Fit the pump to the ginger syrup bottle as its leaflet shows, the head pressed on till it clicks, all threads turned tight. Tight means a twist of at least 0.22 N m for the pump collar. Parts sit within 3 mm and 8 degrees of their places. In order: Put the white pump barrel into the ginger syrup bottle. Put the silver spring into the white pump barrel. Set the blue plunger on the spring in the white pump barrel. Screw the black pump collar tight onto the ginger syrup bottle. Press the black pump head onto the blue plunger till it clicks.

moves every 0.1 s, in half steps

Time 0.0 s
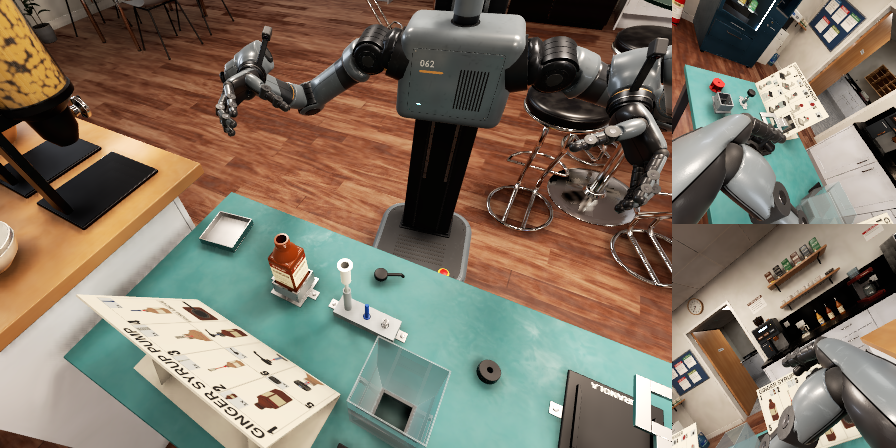C549 R456592404557524421425477438096t517487622i529606624m506607625r482607621e468650516 L602598354417525451445468577096t517513622i529394624m506393625r482393621e691626435

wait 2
Rr501490501
Rr504458495
Rr505436468
Rr504447448
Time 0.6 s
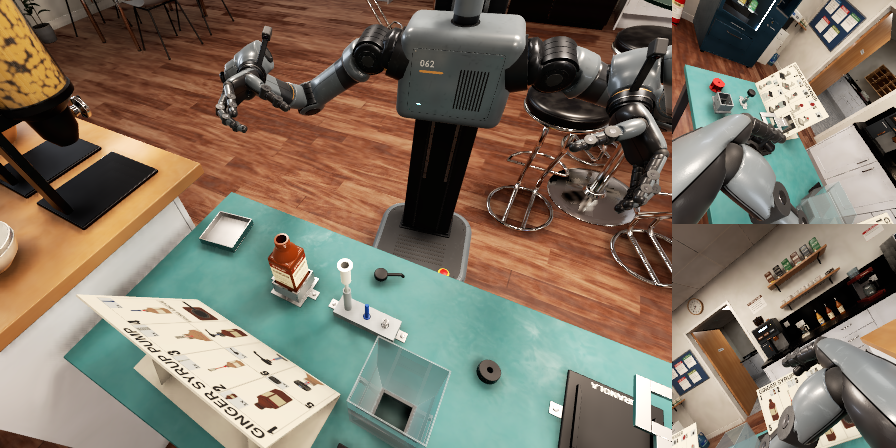C549 R456592404557524421425477438096t517487622i529606624m506607625r486566615e468650516 L602598354417525451445468577096t517513622i529394624m506393625r482393621e691626435

Rr501474453
hold
Rr500500492
Rr500500497
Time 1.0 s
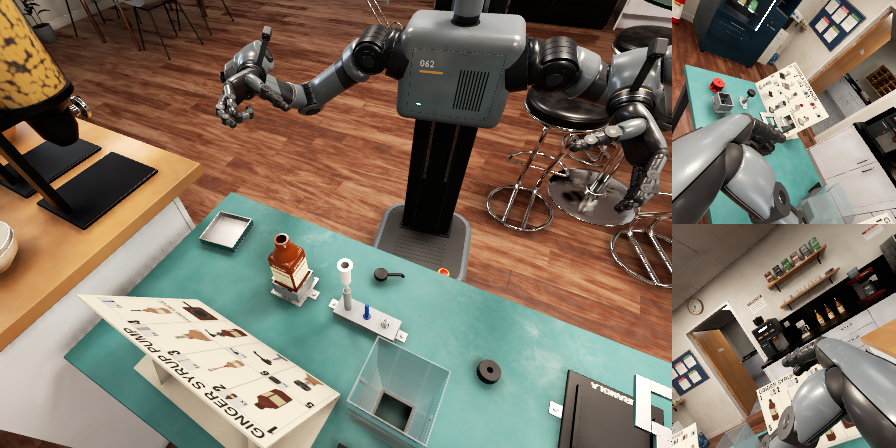C549 R456592404557524421425477438096t517487622i529606624m506607625r487540569e468650516 L602598354417525451445468577096t517513622i529394624m506393625r482393621e691626435

B505500500
B517500500
B533500500
B546500500
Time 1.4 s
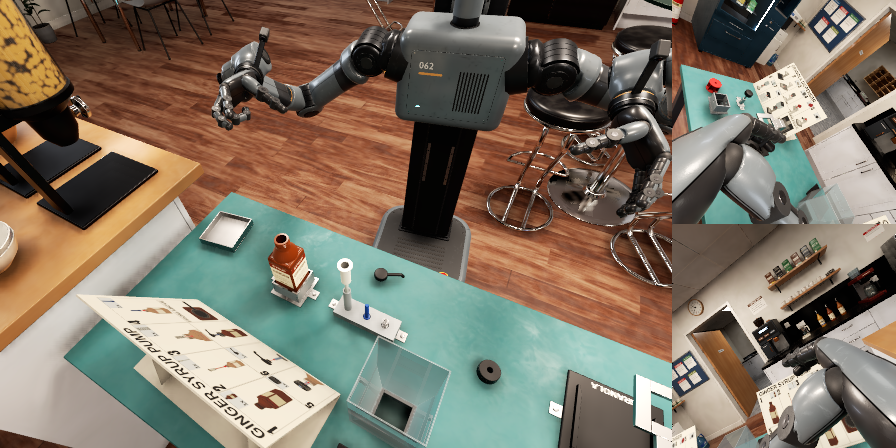C549 R454591399557524421425476438096t517487622i529606624m506607625r487540567e466650510 L600597349417525450445469577096t517513622i529394624m506393625r482393621e689626429

B553500501
B553500501
B546500501
B534500500
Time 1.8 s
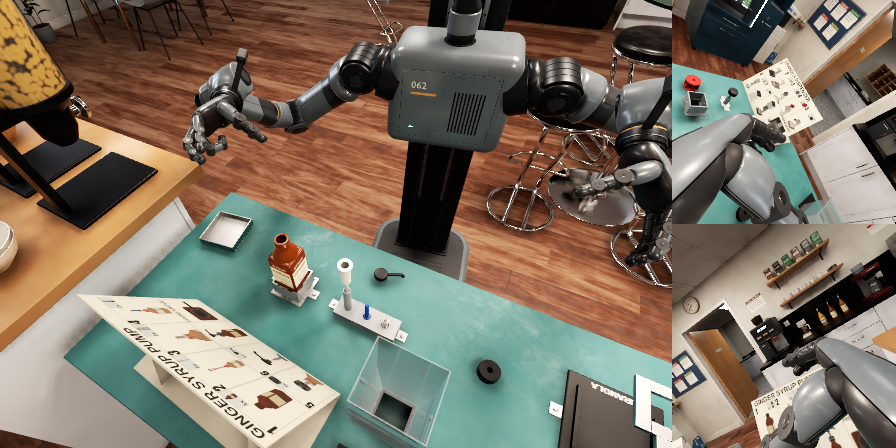C549 R446592376557524422425477438096t517487622i529606624m506607625r487540567e459651489 L592598326417525451445468577096t517513622i529394624m506393625r482393621e681626409

B517500500
hold
hold
hold
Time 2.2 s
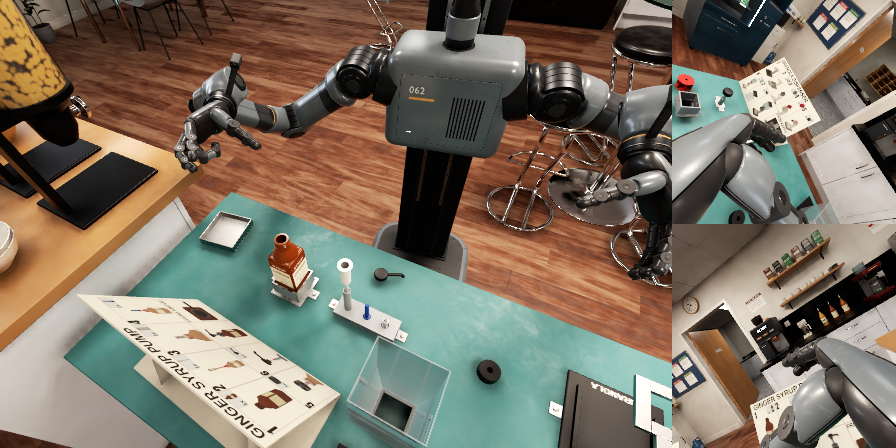C549 R445592373557524422425477438096t517487622i529606623m506607625r487540567e457650485 L591597323417525451445468577096t517513622i529394624m506393625r482393621e680626405

hold
hold
hold
hold
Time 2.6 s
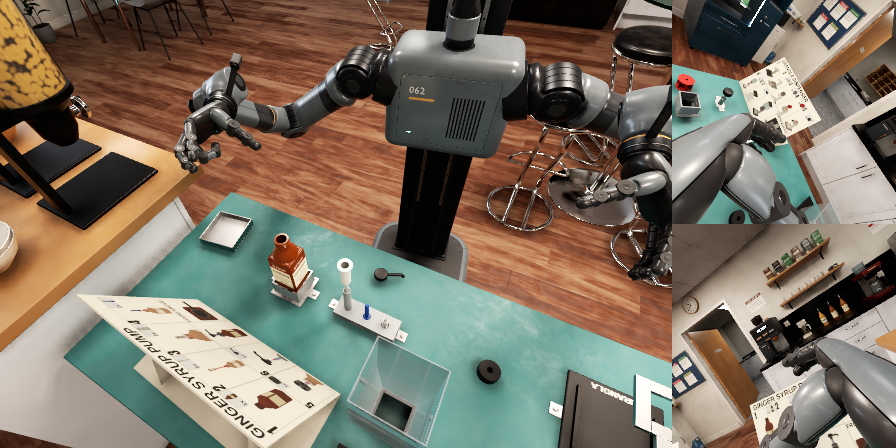C549 R445592373557524422425477438096t517487622i529606623m506607625r487540567e457651485 L591598323417525451445468577096t517513622i529394624m506393625r482393621e680626405

hold
hold
hold
R501498499
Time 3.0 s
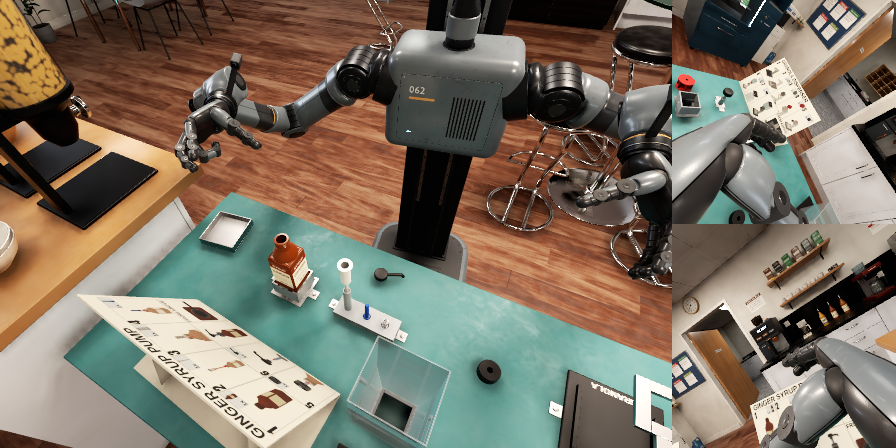C549 R445592373557524422425477438096t517487622i529606623m506607625r487540567e457651485 L591598323417525451445468577096t517513622i529394624m506393625r482393621e680626405

R507492499497498494500
R514482498493494487500e497498497
R521472493492492480500e493494496
R528462492489488471500e490492493
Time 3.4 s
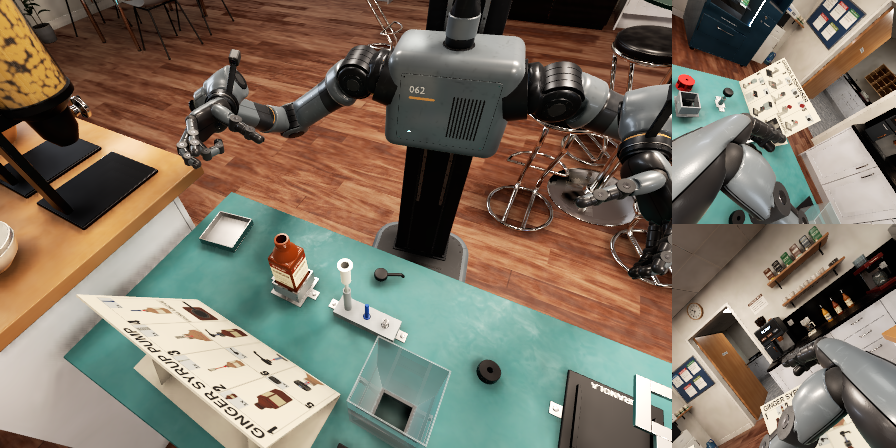C549 R448588372562516423425481436096t517487622i529606623m506607625r487540567e456650485 L591598323417525451445468577096t517513622i529394624m506393625r482393621e680626405

R537452492487484463500e489492491
R541444494486480453500e488492487
R543438495486476444500e486490485
R544432497488472437500e483486485
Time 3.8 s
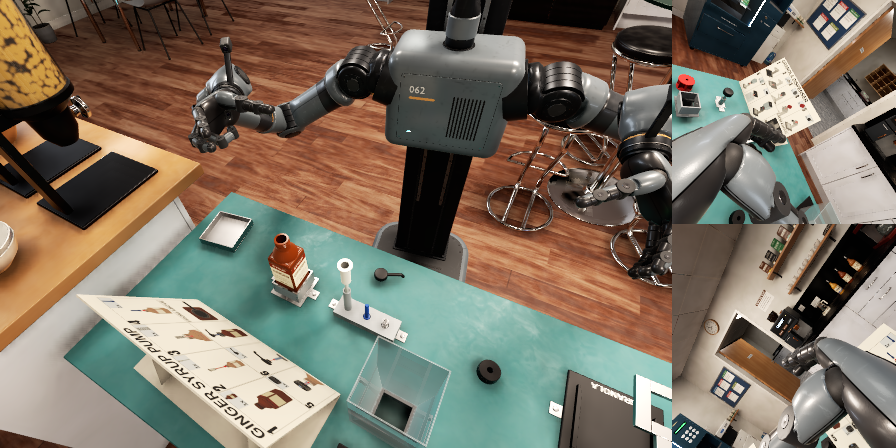C549 R457576371573487433432499427096t517487622i529606623m506607625r487540567e454648482 L591598323417525451445468577096t517513622i529394624m506393625r482393621e680626405

R541426497488466429500e481484483
R534428498492462422500e482484481
R527430496498458414500e482482481
R519434493504456405500e481478480
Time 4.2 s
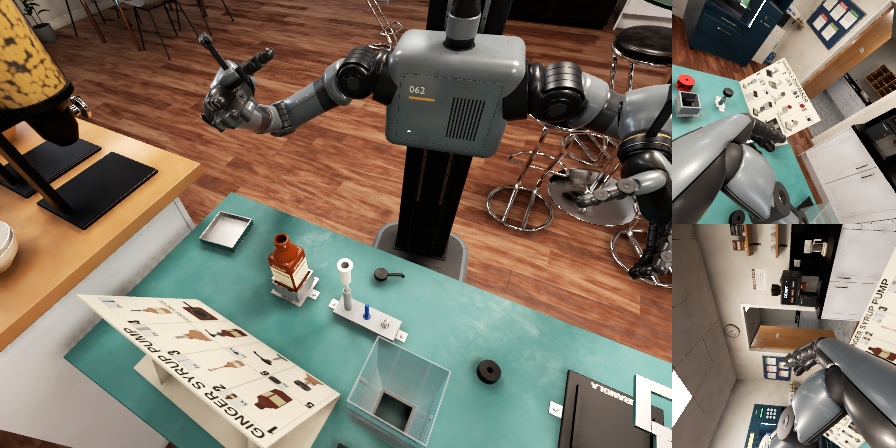C549 R464559372567442454463527411096t517487622i529606623m506607625r487540567e449644478 L591598323417525451445468577096t517513622i529394624m506393625r482393621e680626405

R510442488510452400500e479478481
R502454479514448396500e479476481
R494468467523446390500e479472481
R490484457528446388500
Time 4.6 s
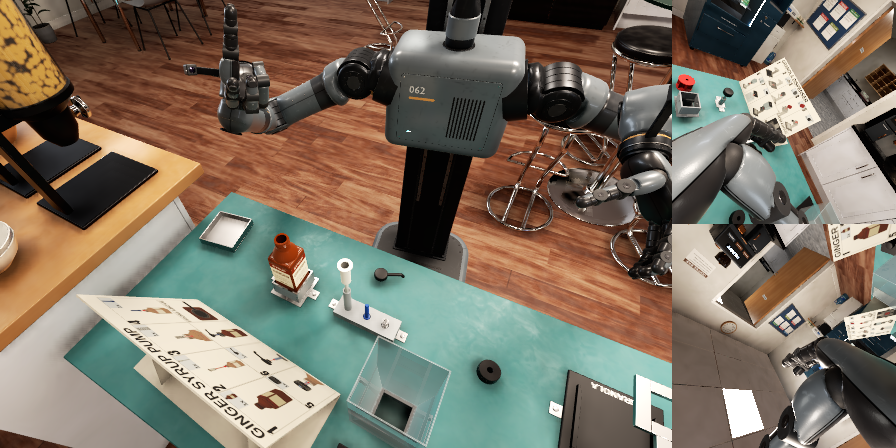C549 R464547367523411462526544414096t517487622i529606623m506607625r487540567e445638474 L591598323417525450445468577096t517513622i529394624m506393625r482393621e680626405

R483496450533446383500
R476508448536448381500
R473520448539450378500
R479536446542454375500
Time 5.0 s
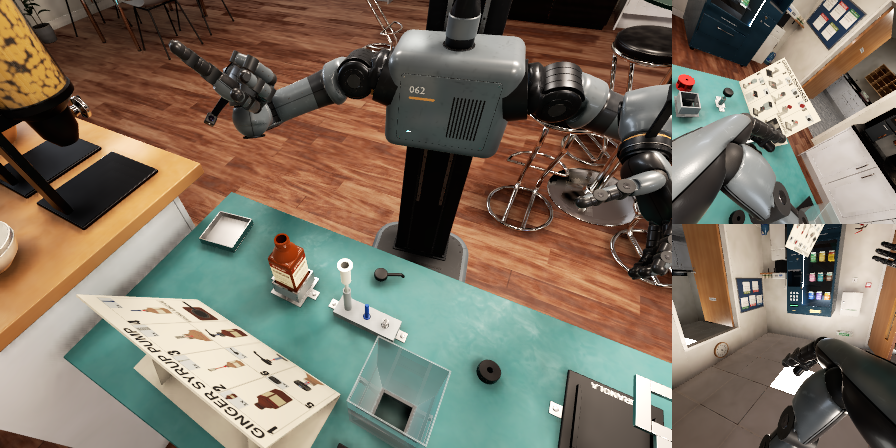C549 R457549356467430436582512445096t517487622i529606623m506607625r487540567e441632470 L591598323417525450445468577096t517513622i529394624m506393625r482393621e680626405

R487550443544458378500
R497562445546460380500
R508572451547466381500e489466491
R517578457548474382500e489464494
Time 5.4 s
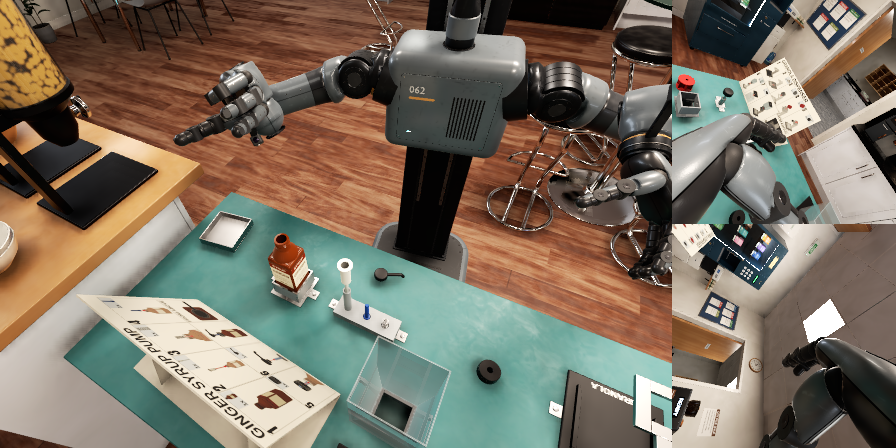C549 R455564343455497411578450462096t517487622i529606623m506607625r487540567e439625467 L591598323417525450445468577096t517513622i529394624m506393625r482393621e680626405

R524584464550480387500e490464493
R529584472550486392500e492468494
R533584482549494398500e493468496
R536582491551500405500e493466498
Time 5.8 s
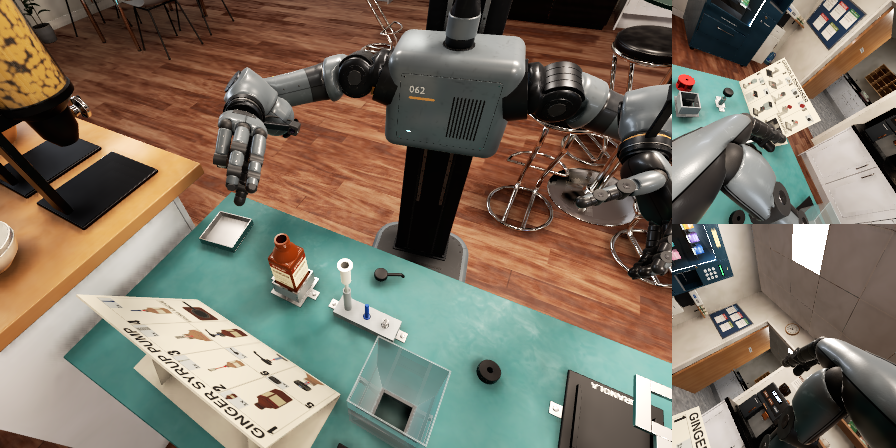C549 R462585337487556419527423442096t517487622i529606623m506607625r487540567e437619466 L591598323417525450445468577096t517513622i529394624m506393625r482393621e680626405

R534576498550504414500e494470494
R534572504549508421500e496474496
R534568509547512428500e496476501
R529560514544516436500e497476497
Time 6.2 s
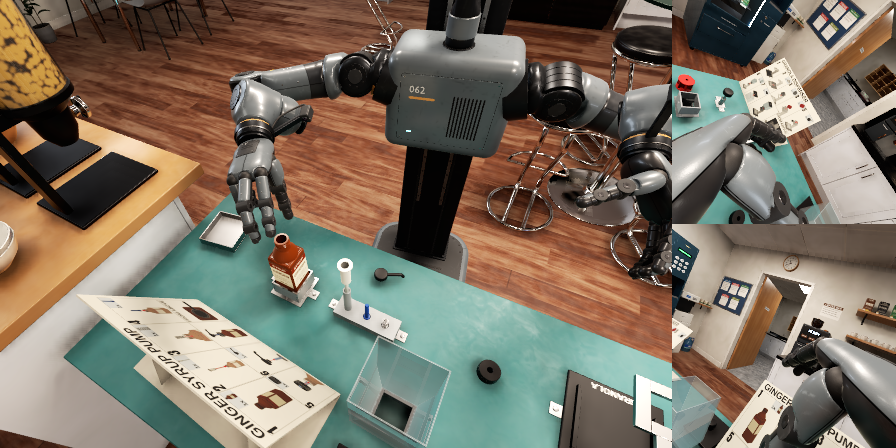C549 R470602338524579443481447418096t517487622i529606623m506607625r487540567e436613465 L591598323417525451445468577096t517513622i529394624m506393625r482393621e680626405

R525554515541516445500e497480500
R524546516538516453500e499480496
R521540516532514461500e499484501
R517530515526512470500e499486501
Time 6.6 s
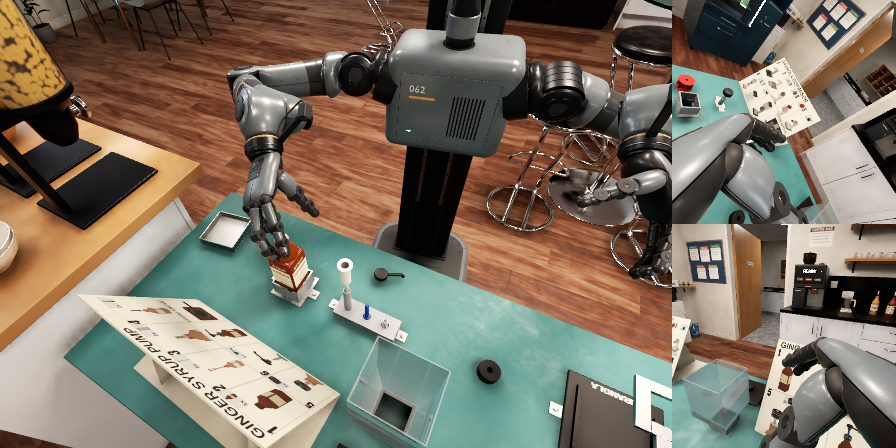C549 R476612342548579461457482412096t517487622i529606623m506607625r487540567e435609465 L591598323417525451445468577096t517513622i529394624m506393625r482393621e680626405

R512526513522510477500e499492501
R508516509516508485500e499494501
R503510506510506490500
R500504503
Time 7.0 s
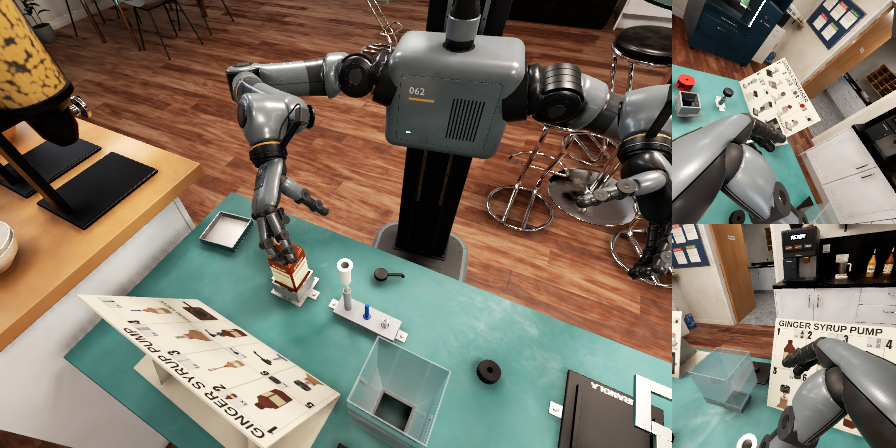C549 R478616345556576467450500414096t517487622i529606623m506607625r487540567e435608465 L591598323417525451445468577096t517513622i529394624m506393625r482393621e680626404

hold
hold
R504506502t500504501i500497501m500496500
R510514502t500509502i499491501m500491500
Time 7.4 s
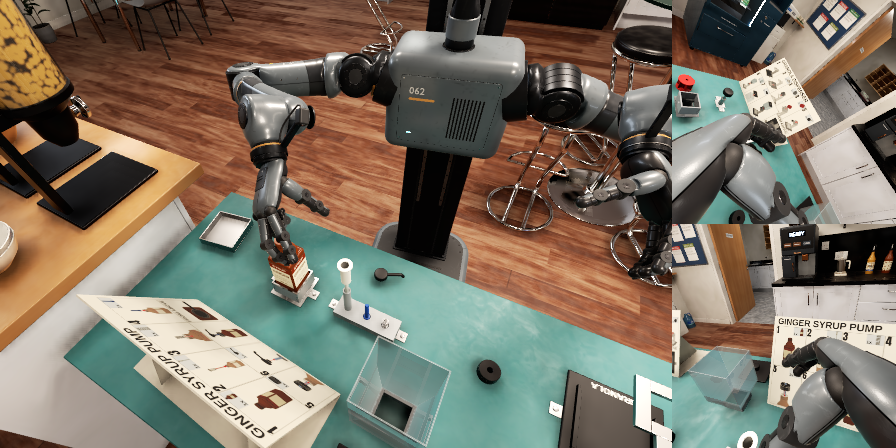C549 R478617345556576467449500414096t517489622i529604624m506605625r487540567e435608465 L591598323417525451445468577096t517513622i529394624m506393625r482393621e680626404

R514528503t500511501i499489501m500488500
R520540503501500501500t500512501i499488500m500488500
R525550504t500512500i499489500m500488500
R530554505t500512500i499488500m500488500
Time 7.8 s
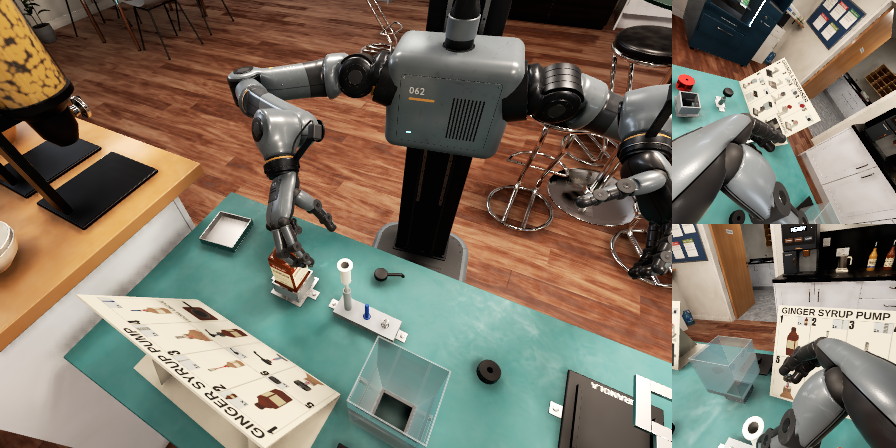C549 R483626346555577468450500414069t517504624i527589625m506590625r487540567e436611465 L591598323417525451445468577096t517513622i529394624m506393625r482393621e680626404

R530556505t500512500i499488500m500488500
R528554504t500512500i499489500m500488500
R527548499t500501500i500499500m500499500
R526540495t500505500i500498500m500498500r500500498
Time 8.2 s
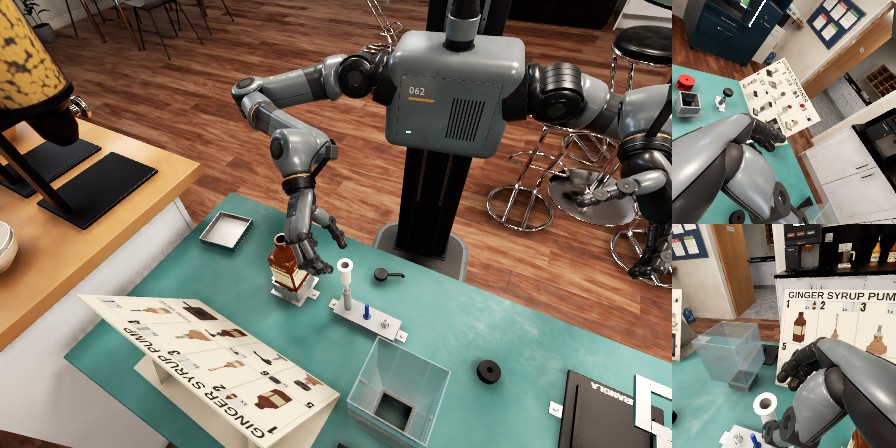C549 R489637346555577468450500414050t517514624i526579625m506580625r487540567e437619465 L591598323417525451445468577096t517513622i529394624m506393625r482393621e680626404

R523534489t500501500i500497500m500496500r500501500
R522530488t500503500m500495500
R517522489i500499500m500499500r500500501
R513516493t500507499i500497499m500498499r500500499
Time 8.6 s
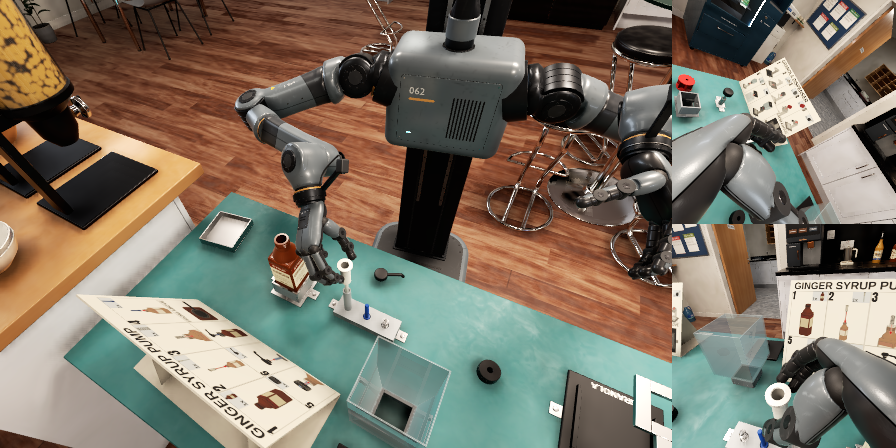C549 R493643344555577468450500414044t517516624i526576625m506577625r487541567e438625461 L591598323417525451445468577096t517513622i529394624m506393625r482393621e680626404

Rt500502500i500499500m500499500r500499500
Rt500502500i500498500m500498500
Ri500501500
R500500500
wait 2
Rt500505500i500496500m500495500
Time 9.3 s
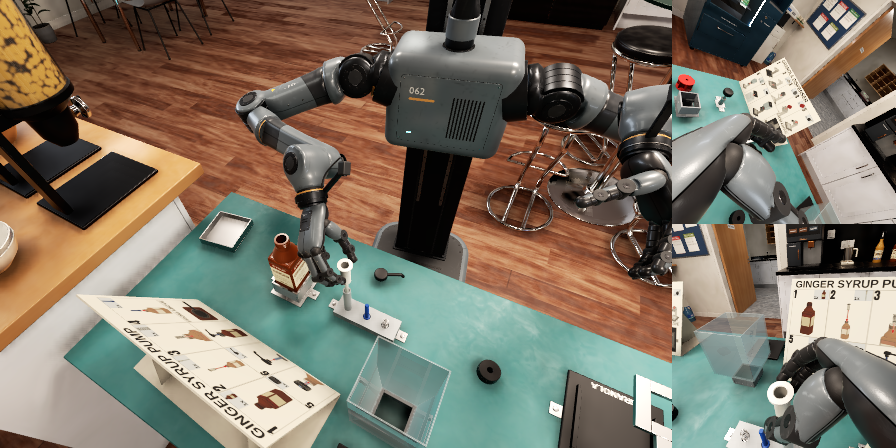C549 R493644344555577468450500414040t517519624i526576624m506575624r487540567e438626460 L591598323417525451445468577096t517513622i529394624m506393625r482393621e680626404

hold
Rt500505500i500496500m500495500
Rt500504500i500496500m500495500
Rt500504500i500496500m500495500
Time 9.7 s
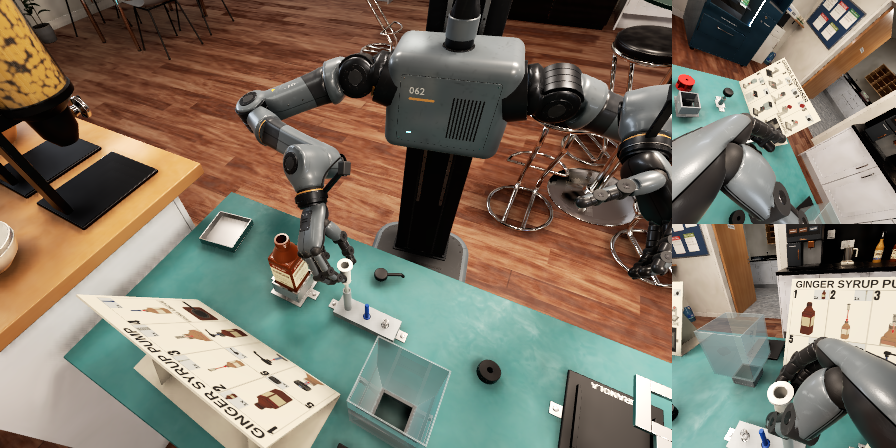C549 R493644344555577468450500414028t517524624i526570624m506568625r487540567e438626460 L591598323417525451445468577096t517513622i529394623m506393625r482393621e680626404

Rt500504500i500496500m500495500
Rt500504500i500496500m500495500
Rt500504500i500496500m500495500
Rt500505500i500496500m500495500
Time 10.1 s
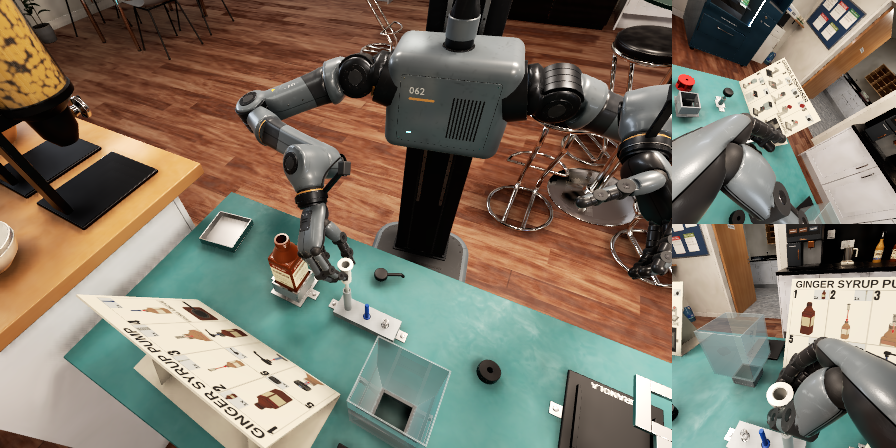C549 R493644344555577468450500414019t517528624i525565624m506562625r487540567e438626460 L591598323417525451445468577096t517513622i529394624m506393625r482393621e680626404

Rt499500500i500496500m500499500
Ri500496500
Ri500496500m500500499
Ri500496500
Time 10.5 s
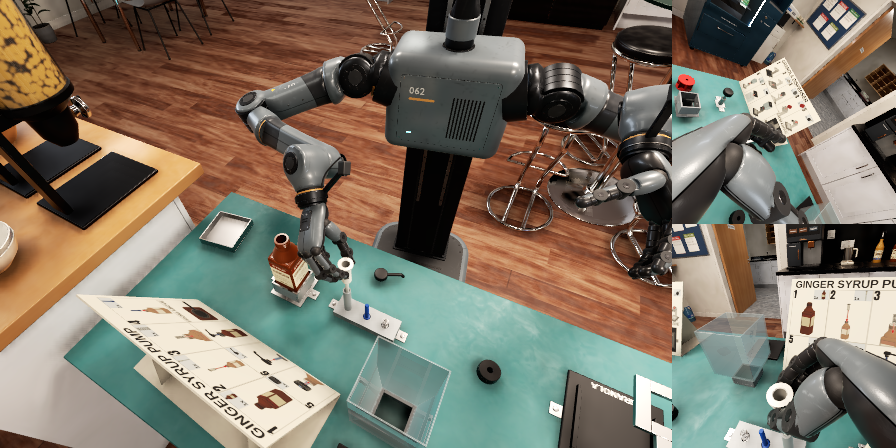C549 R493644344555577468450500414018t516527624i525561625m506562625r487540567e438626460 L591598323417525451445468577096t517513622i529394624m506393625r482393621e680626404

Rt500502500i500499500
Rt501507498m500498499r500501499
Rt501508498i500499499m500497499r500500497
R500496500i500498499
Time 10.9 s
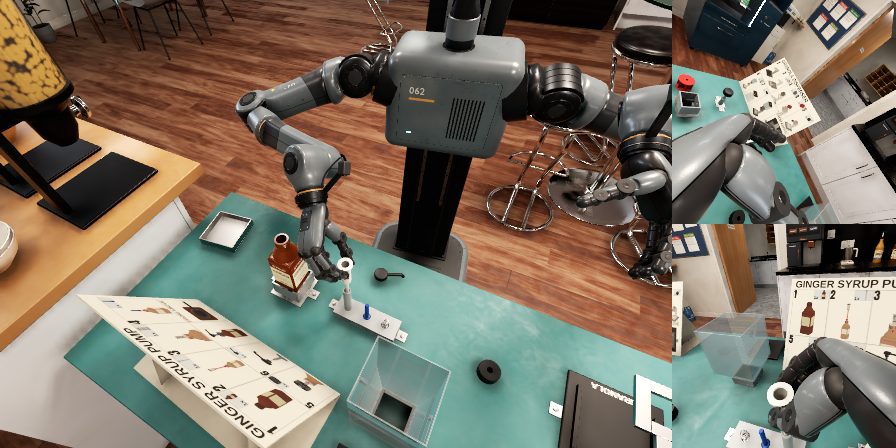C549 R493644344555577468450500414016t517530623i525562625m506562624r487540565e438626460 L591598323417525451445468577096t517513622i529394624m506393625r482393621e680626404

R500486500i500497499r500500497
R500470500r500500497
R500454500500500503500r500500497
R500434500
